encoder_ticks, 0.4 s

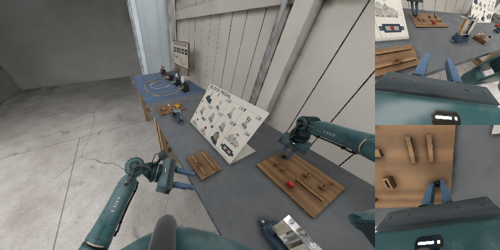R joints 69 66 -88 56 -88 71 -128, 461 -575 23, 0 0 -100, 88 47 -1, 16. L joints 12 6 -24 101 -103 83 -67, 359 -62 94, -17 -93 -34, -98 19 -2, 40. Torso joints 443. Base. Camera 115 -12 544, 79 -11 -60, -14 -99 0
2833,2798,1051,2687,1048,2861,590,16,2189,2115,1780,3200,876,2995,1282,40,443,0,0,2048

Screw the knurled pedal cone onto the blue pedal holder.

2870,2823,1060,2726,1033,2905,607,0,2194,2116,1782,3194,880,2997,1279,40,443,0,0,2048
